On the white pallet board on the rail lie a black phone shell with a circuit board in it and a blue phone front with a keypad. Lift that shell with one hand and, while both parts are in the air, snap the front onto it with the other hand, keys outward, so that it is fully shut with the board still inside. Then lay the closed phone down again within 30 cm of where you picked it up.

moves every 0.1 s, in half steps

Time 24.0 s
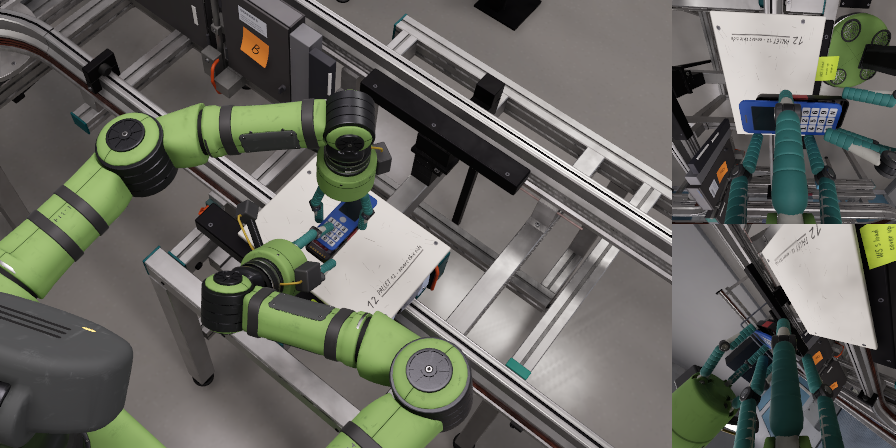C562 R508770388550557565465582455053e541723321 L517769403500600500485500401063e449724396

hold
hold
hold
hold
hold
R500500500
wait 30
L496500496
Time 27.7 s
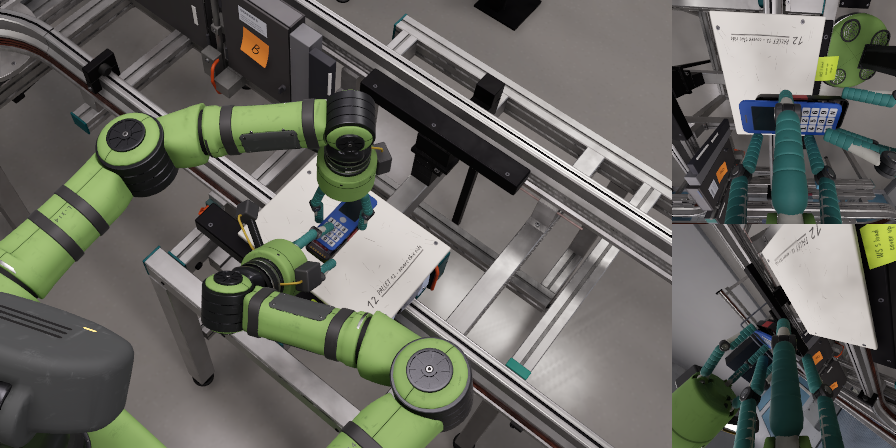C562 R508770388550557565465582455053e541723321 L517769403500600500484500401063e449724396

L494502494
L489504487500500502500
L487506485
L489508485
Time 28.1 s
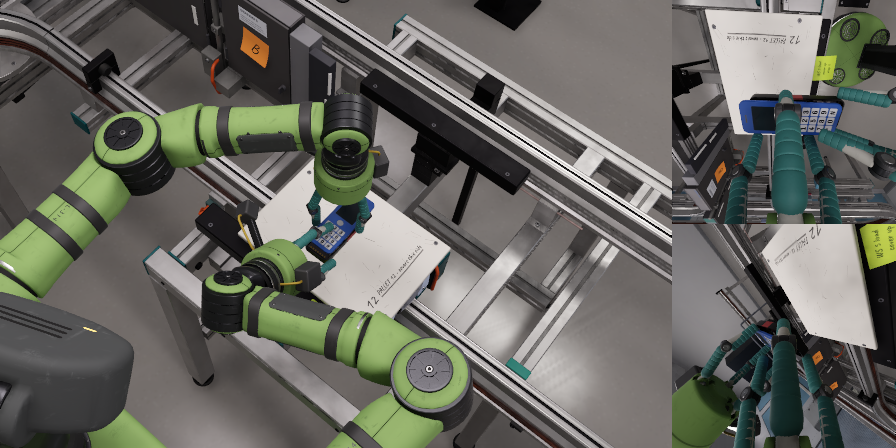C562 R508770388550557566465582455053e541723321 L516769402499600500485500401063e447724397

L492510492
L496510496
hold
L500504500
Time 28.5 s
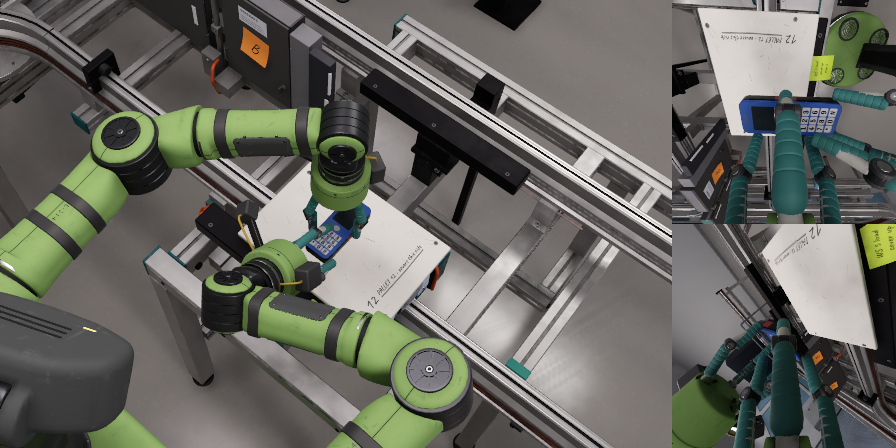C562 R508771388550557565465582455053e541723321 L515771400499600500485500401063e446725398

hold
hold
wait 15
L500502500500500500513
hold
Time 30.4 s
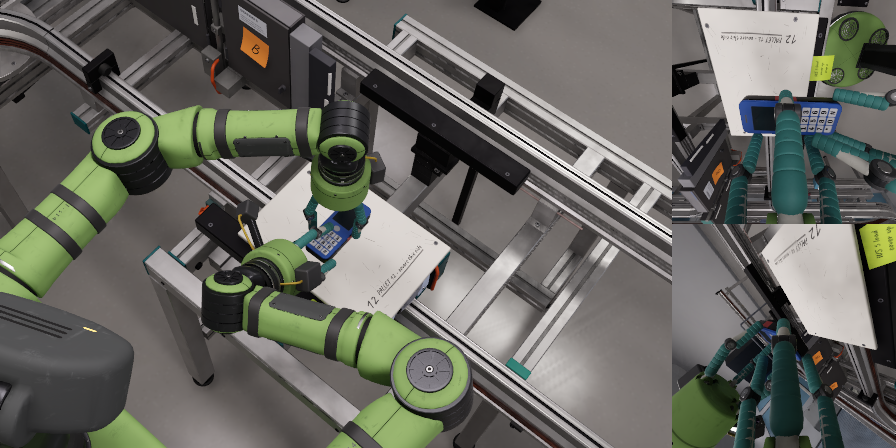C562 R508770388550557565465582455053e541723321 L515771400499600500485500401067e447726398

hold
hold
L500498500500498500500
L502496504498496498500
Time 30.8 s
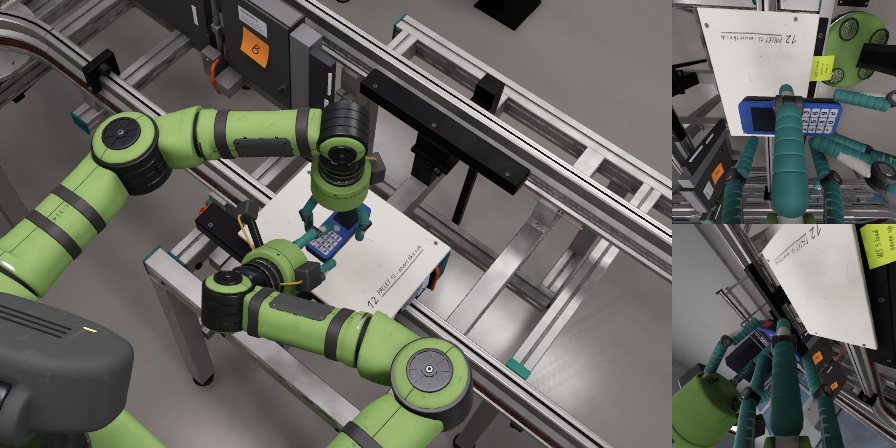C562 R508770388550557566465582455053e541723321 L515771400499600500485500401076e447726398

L501492510492492494500
L499490514485486487500
L497488514479480481500
L495490514475474477500
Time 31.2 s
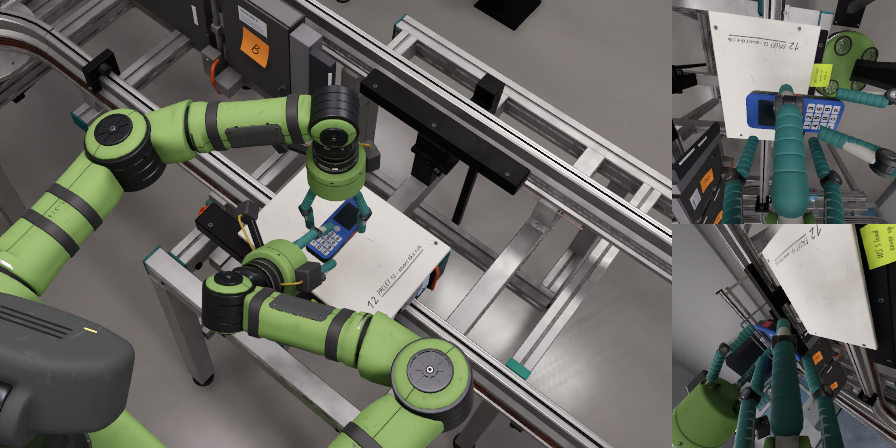C562 R508770388549557566465582455053e541723321 L515770402507599492493493401076e444726399

L493488512471472474500
L493490512469472474500
L493490512469472476497
L495492512467472476500
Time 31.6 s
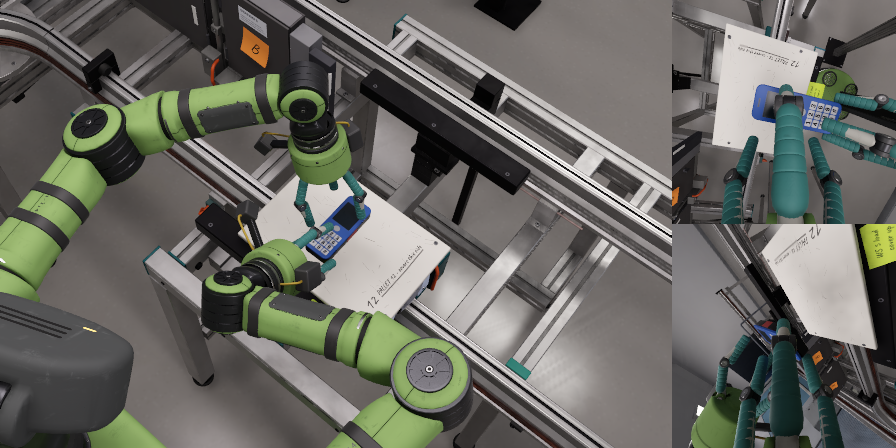C562 R508770388549557566465582455053e541723321 L514768404523595479506477403074e435731404

L495494510467472478496
L495498510465474478500
L496500508465474478500
L496502508463476480500
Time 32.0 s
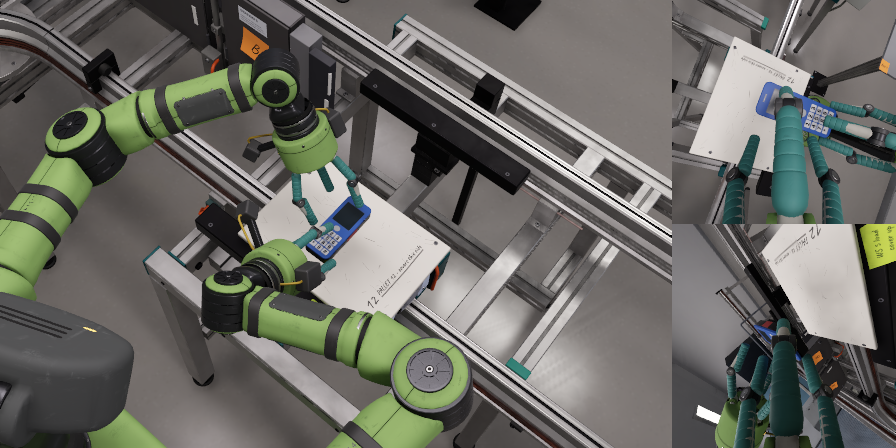C562 R508770388549557566465582455053e541723321 L513768406538586466516457411072e427736407

L496502508461476480495
L496502508461476482500e456538506
L496504508461476482497e458536506
L498504506461478482500
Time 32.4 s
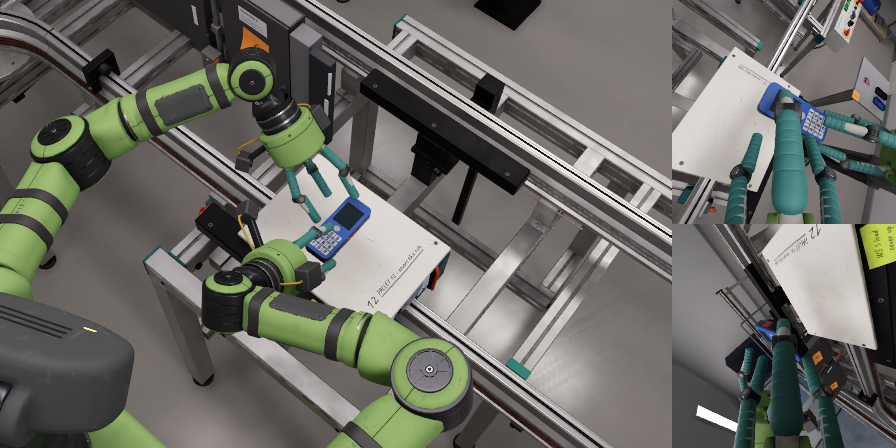C562 R508771388549557566465582455053e541723321 L513768407554570454522435427064e419744408

L498506504459480482500
L498508504459482482500
L500508502457484482494
L500510502457486482500
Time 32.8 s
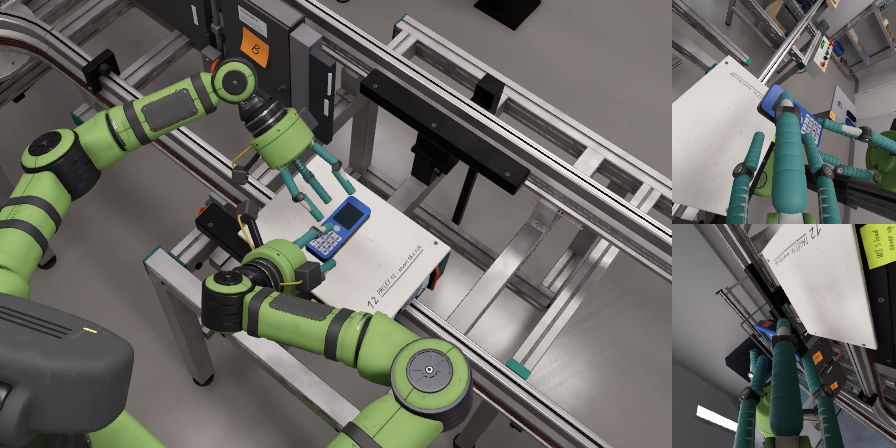C562 R508770388550557566465582455053e541723321 L512769407564554446521420444058e415750407

L502510500457486482497
L502512500457488484500
L504512500455488483497
L504512498455490483500
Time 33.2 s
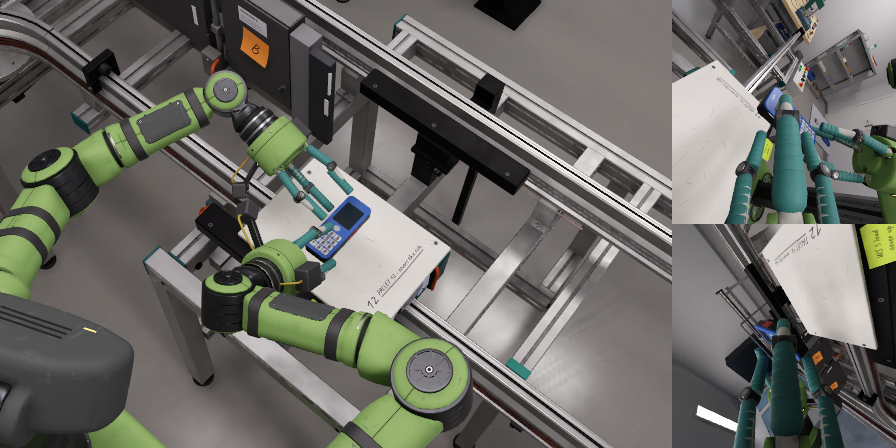C562 R508770388550557565465582455053e541723321 L513771407572534440515407467052e413758405

L506512496455490481497
L511512489457492482500
L515512477459494480497
L522510465465496482500
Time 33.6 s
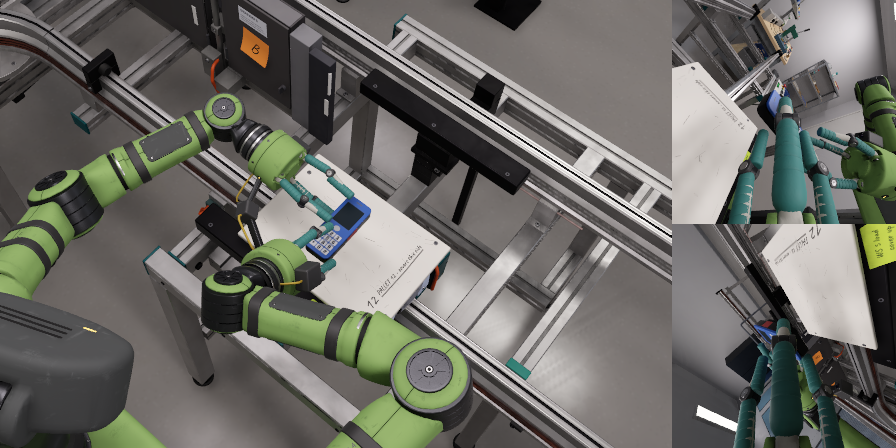C562 R508770388550557565465582455053e541723321 L514773405577511438506401491046e413767401

L522508459473498484496
L520506463
L514504471492500496500
L507502482
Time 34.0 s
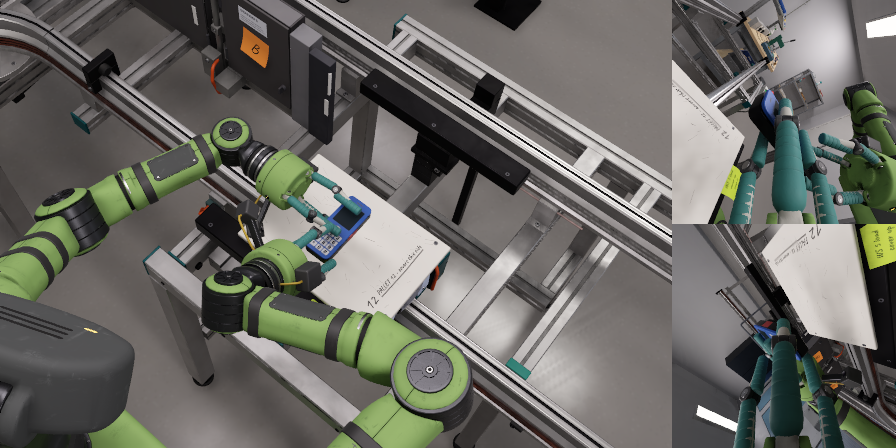C562 R508770388550557565465582455053e541723321 L518774400578500438501400500042e415773397

hold
hold
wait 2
L500500500500500500460
L502500500500500500460
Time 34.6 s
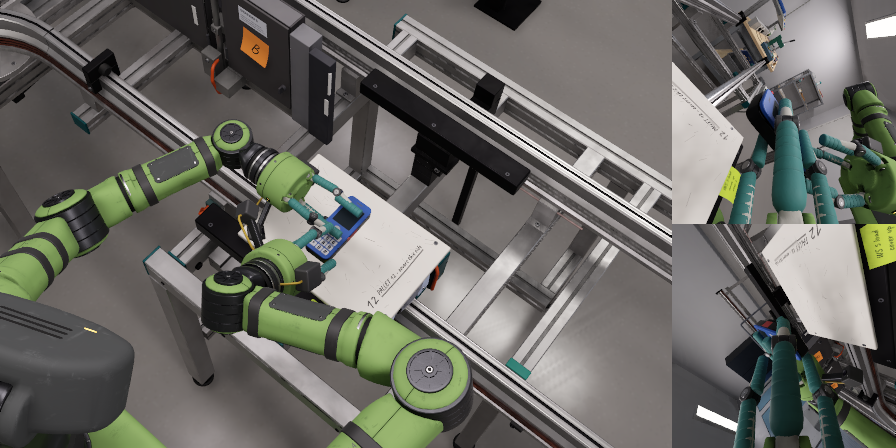C562 R508770388550557565465582455053e541723321 L518774399578500438501400500041e415773396

L502500500500500500460
hold
hold
hold
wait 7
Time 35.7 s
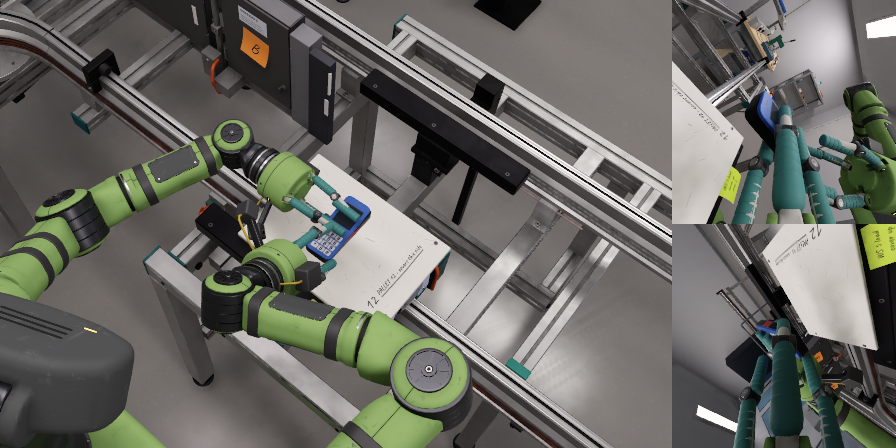C562 R508770388550557565465582455053e541723321 L518774399578501438501400500025e415773396

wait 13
L500500498500500500516
hold
hold
L500502500
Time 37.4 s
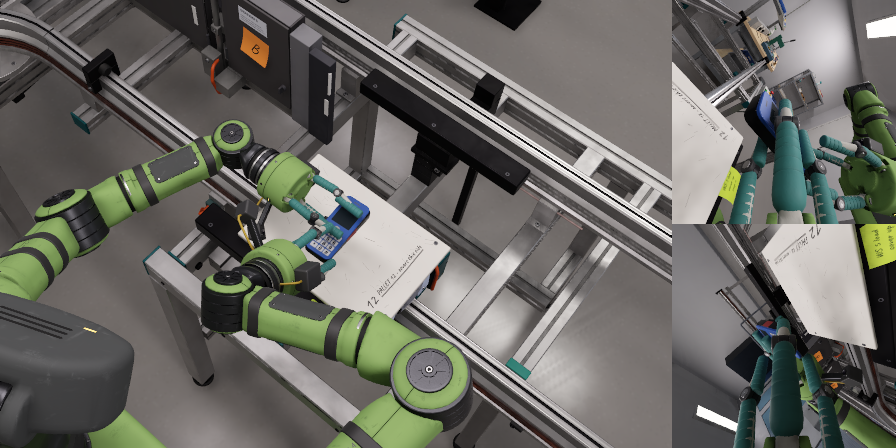C562 R508770388549557566465582455053e541723321 L518774399578501438501400500041e415773396

L500500504
L495500512e498492506
L489496523500500500507e496488508
L472496538e491484512
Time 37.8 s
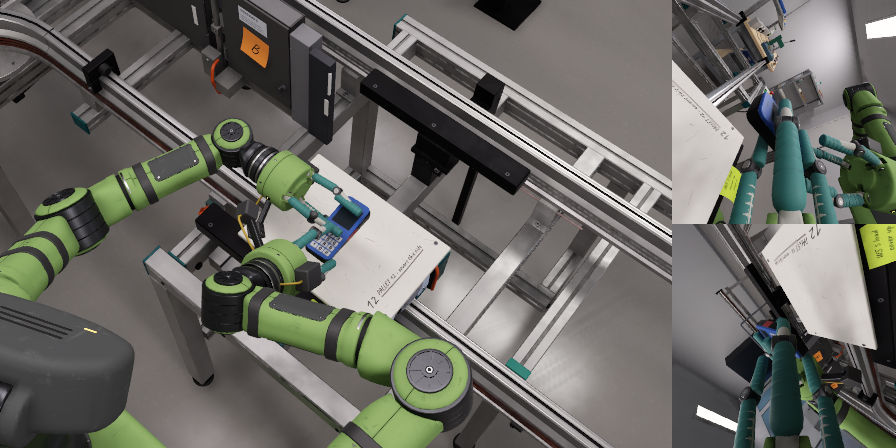C562 R508771388549557566465582455053e541723321 L518774400578501437501400500043e415773397

L457494554500500500508e487482513
L442490567e481478515
R502504502 L432486574e479474519
R510516505 L426478578
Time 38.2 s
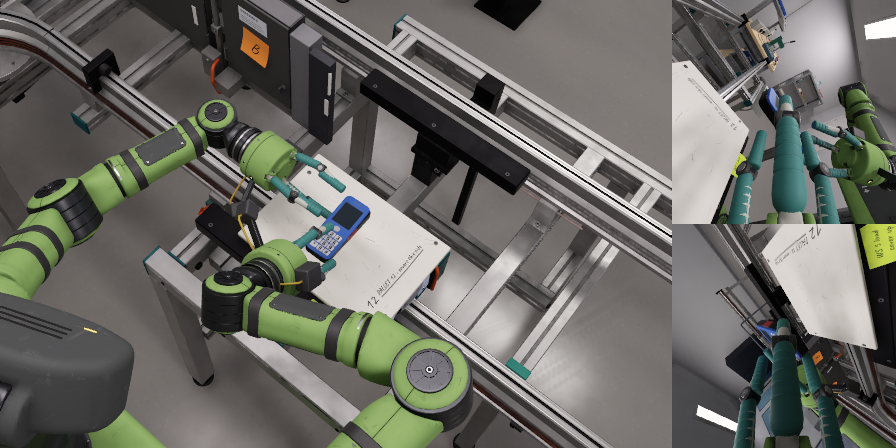C562 R508770388550557566465582455053e541723321 L509773410578501438501400500051e412769399

R524532507500502500500 L428472576
R539554512 L438474565
R553570517500504498500 L453478547
R563584520500504500500 L472488529
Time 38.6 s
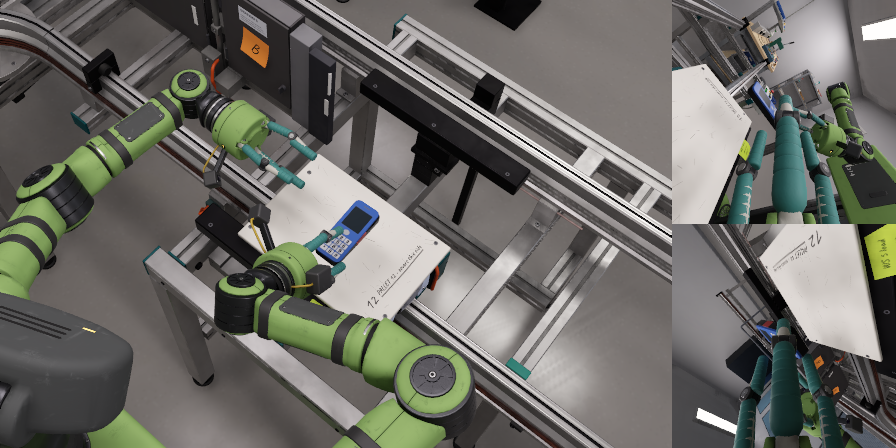C562 R513777390550557565465582455053e543727319 L498769421578501438501400500051e410765402

R567592522500504500500
R567594520500504500500
R559592519
R545584517
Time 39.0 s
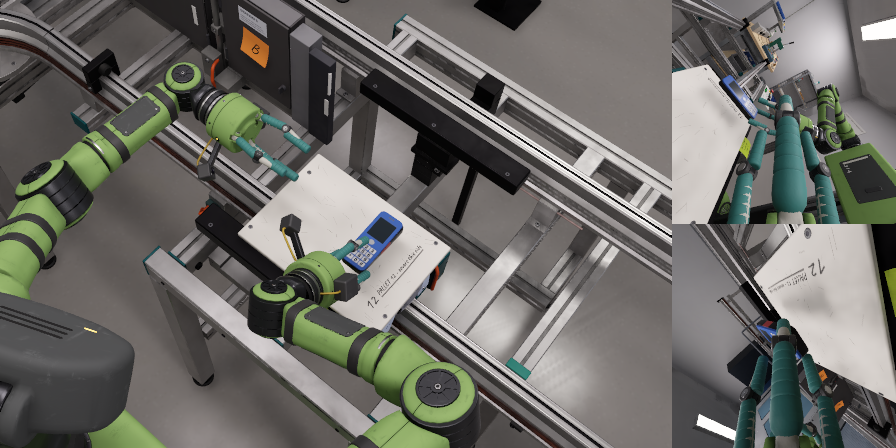C562 R524792394552557563464582456053e545735317 L497768422578501438501400500051e410764403

R529574516
R515560511
R506546508e490522507
R502530502
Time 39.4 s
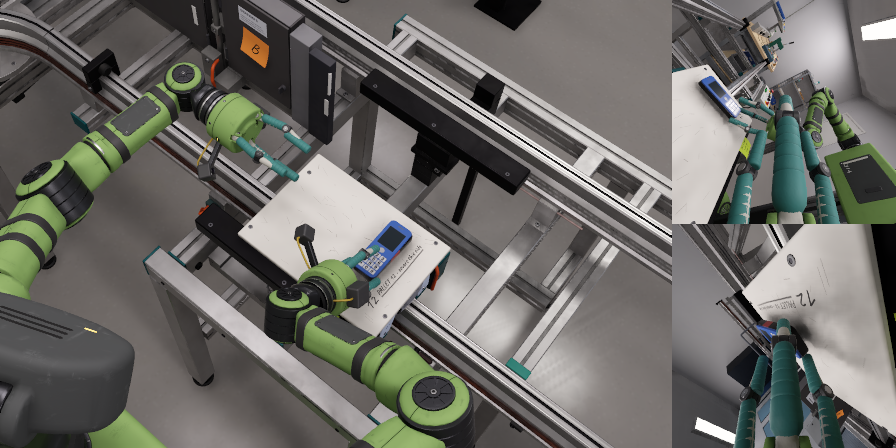C562 R528803396552557563464582456053e544741316 L497768422578501437501400500051e410764403

R500518502
L500500500
hold
hold
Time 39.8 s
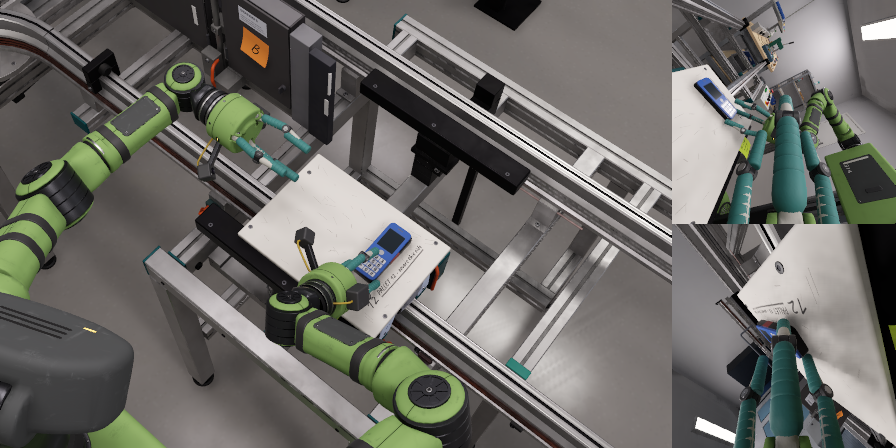C562 R528805396552556564464583457053e544742317 L497768422578501437501400500051e410763403

hold
hold
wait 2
R500500498500500500515
hold
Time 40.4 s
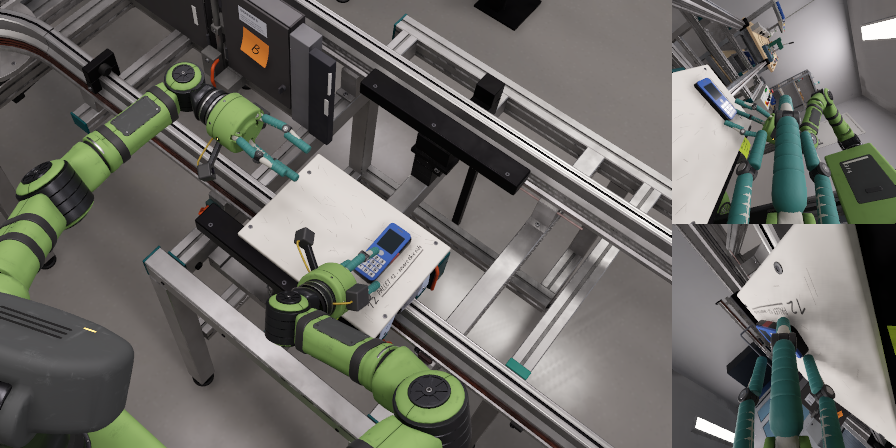C562 R528805396552556564464583457064e544742317 L497768422578501437501400500051e410763403

hold
hold
R498498496498502502500
R496488494
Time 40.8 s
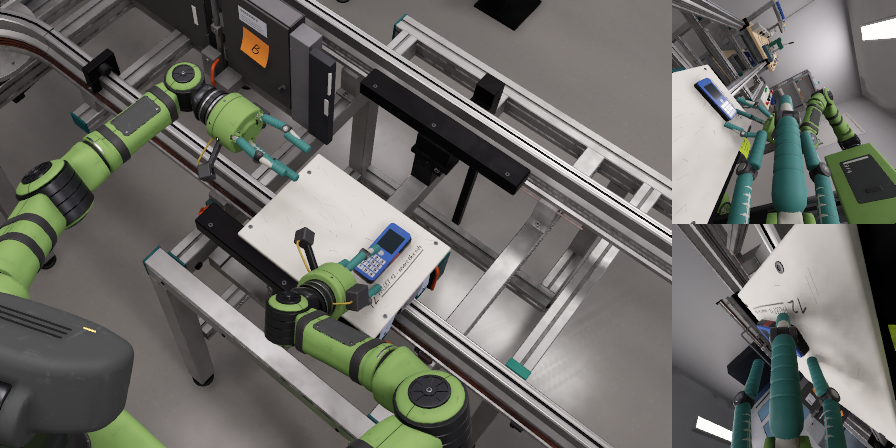C562 R528805396553556564464583457067e544742317 L497768422578501437501400500051e410763403

R491470487498504502500
R487448477
R484428467500504500500
R484416457
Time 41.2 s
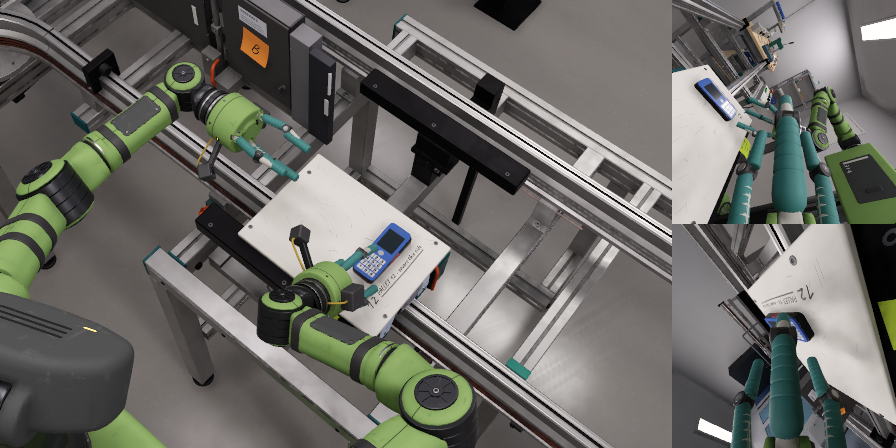C562 R526797392553557562462582457068e545739316 L497768422578501437501400500051e410763403

R486416457
R490428461
R493450474
R497472486
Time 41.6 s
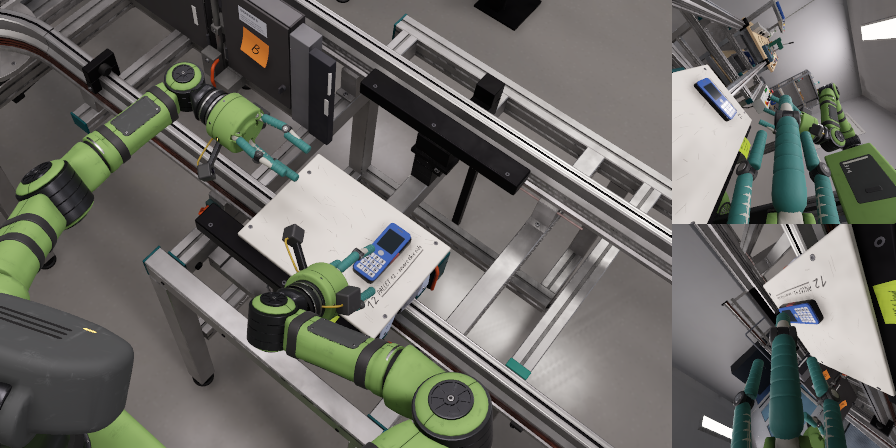C562 R524786386554557562462582457068e548732313 L497768422578501437501400500051e410763403

hold
hold
hold
hold
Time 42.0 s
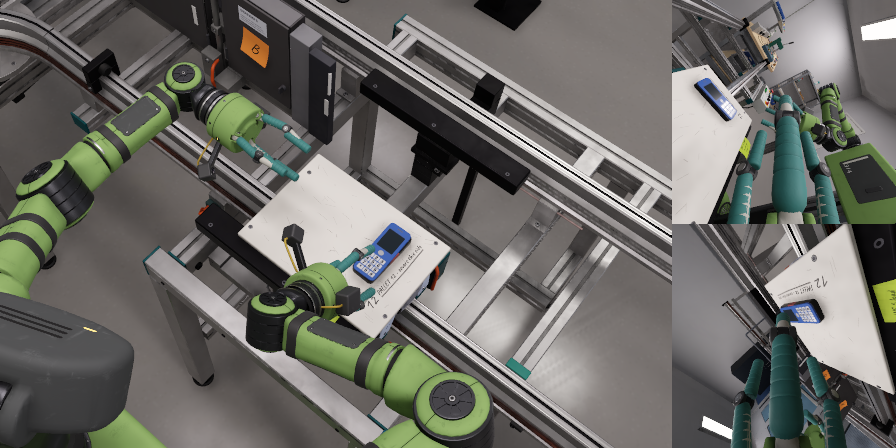C562 R524785386554557562462582457068e548731313 L497768422578501437501400500051e410763403

hold
hold
hold
R500500500
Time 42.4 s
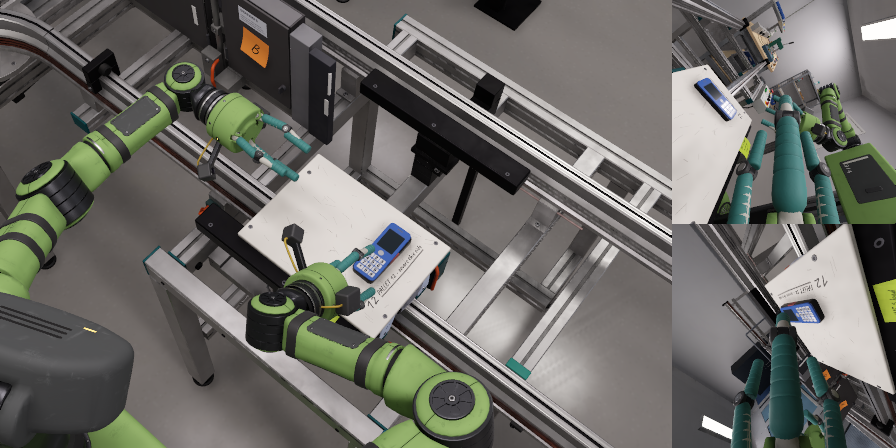C562 R524785386554557562462582457068e548731313 L497768422578501437501400500051e410763403

hold
hold
hold
hold
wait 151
done
